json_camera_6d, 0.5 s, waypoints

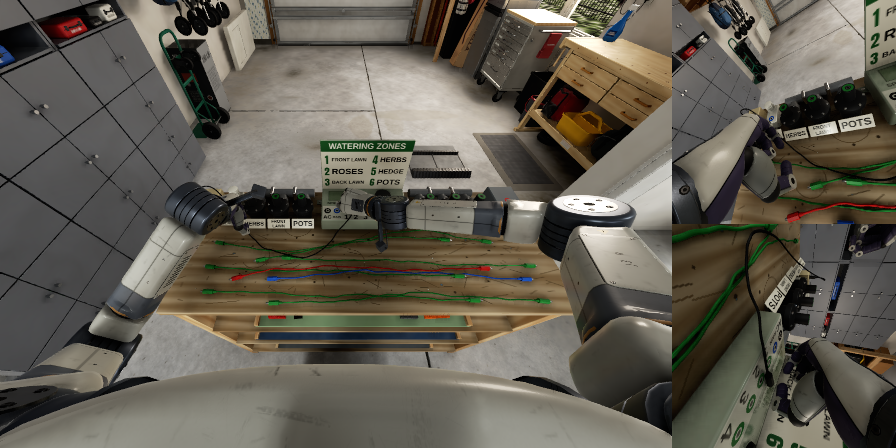R 56 -72 753, 8 -26 96, -100 -8 6, 7, tips 18 31 106, 18 62 108, 6 43 74, -10 40 66, -22 39 59. L -244 0 606, 10 56 82, 38 74 -55, 10, tips 17 -29 107, 17 -65 108, 6 -43 75, -10 -40 66, -22 -39 59. Base. Head 0 53. Camera 1523, 0 -60 -80
{"right": {"position": [0.056, -0.072, 0.753], "rotation": [-0.065, 0.963, 0.261, -0.995, -0.082, 0.056], "gripper": 0.007, "thumb": [0.018, 0.031, 0.106], "index": [0.018, 0.062, 0.108], "middle": [0.006, 0.043, 0.074], "ring": [-0.010, 0.040, 0.066], "little": [-0.022, 0.039, 0.059]}, "left": {"position": [-0.244, 0.000, 0.606], "rotation": [0.921, -0.364, 0.138, 0.377, 0.743, -0.553], "gripper": 0.010, "thumb": [0.017, -0.029, 0.107], "index": [0.017, -0.065, 0.108], "middle": [0.006, -0.043, 0.075], "ring": [-0.010, -0.040, 0.066], "little": [-0.022, -0.039, 0.059]}, "base": [0.000, 0.000, 0.000], "head": [-0.001, 0.926]}

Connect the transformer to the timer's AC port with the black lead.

{"right": {"position": [0.055, -0.055, 0.773], "rotation": [-0.058, 0.964, 0.260, -0.995, -0.077, 0.063], "gripper": 0.007, "thumb": [0.018, 0.031, 0.106], "index": [0.018, 0.062, 0.108], "middle": [0.006, 0.043, 0.074], "ring": [-0.010, 0.040, 0.066], "little": [-0.022, 0.039, 0.059]}, "left": {"position": [-0.244, 0.000, 0.606], "rotation": [0.921, -0.364, 0.138, 0.377, 0.743, -0.553], "gripper": 0.010, "thumb": [0.017, -0.029, 0.107], "index": [0.017, -0.065, 0.108], "middle": [0.006, -0.043, 0.075], "ring": [-0.010, -0.040, 0.066], "little": [-0.021, -0.039, 0.059]}, "base": [0.000, 0.000, 0.000], "head": [-0.001, 0.926]}
